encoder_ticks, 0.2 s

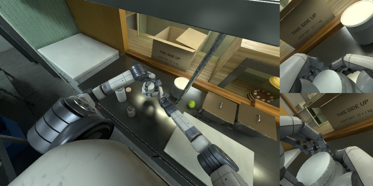R joints 42 -2 -79 53 29 5 91, 457 243 125, -13 94 -33, 99 15 2, 80, tips 16 2 124, 20 96 125, 3 96 125, -13 96 122, -28 92 108. L joints 16 45 -20 115 29 -78 35, 458 239 165, 1 0 -100, -100 -6 -1, 67, tips 18 -7 125, 22 -88 126, 3 -90 125, -13 -84 121, -28 -86 109. Torso joints 719. Head 37 54. Camera 98 44 650, 46 35 -81, 61 -80 0
2526,2029,1145,2654,2380,2105,3089,80,16,2,124,20,96,125,3,96,125,-13,96,122,-28,92,108,2232,2558,1825,3362,2375,1160,2447,67,18,-7,125,22,-88,126,3,-90,125,-13,-84,121,-28,-86,109,719,2472,2667

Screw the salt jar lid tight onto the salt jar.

2527,2031,1145,2660,2381,2102,3089,65,22,65,105,20,54,121,5,74,123,-13,85,123,-28,92,109,2241,2654,1825,3293,2651,1315,2117,52,21,-69,101,20,-53,119,4,-68,121,-12,-77,121,-28,-86,109,719,2472,2667
